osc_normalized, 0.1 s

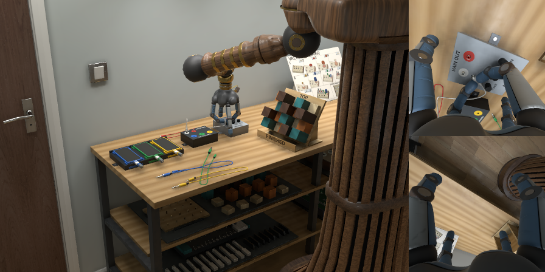R 411 -497 283, 0 0 -100, 0 100 0, 195, tips 0 -110 179, 109 0 179, 0 109 179, -109 0 179. L 725 228 42, 0 0 -100, -21 -98 0, 3, tips 0 11 160, 115 0 177, -1 -12 160, -119 0 176. Base. Camera -1331 1165 938, 85 -34 -39, -38 -93 -1

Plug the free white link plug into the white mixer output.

[0.000, 0.000, 0.000, 0.000, 0.000, 0.000, -1.00, 0.000, 0.000, 0.000, 0.000, 0.000, 0.000, 0.000, 0.000, 0.000, 0.000, 0.000, 0.000, 0.027, -0.001, 0.044, 0.002, 0.002, -0.083, 1.00, 0.000, 0.000, 0.000, 0.000, 0.000, 0.000, 0.000, 0.000, 0.000, 0.000, 0.000, 0.000, 0.000, 0.000, 0.000]
